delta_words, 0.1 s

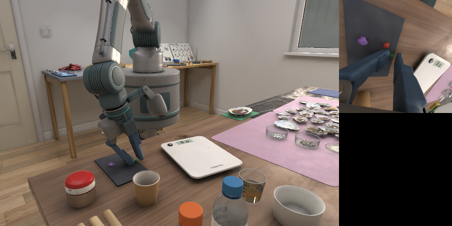R -95 323 592, 25 95 19, 76 -32 57, 16. Base. Camera 346, 0 31 95, 100 0 0

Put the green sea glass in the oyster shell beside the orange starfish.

R right 2 down 6 away 1 B500500500
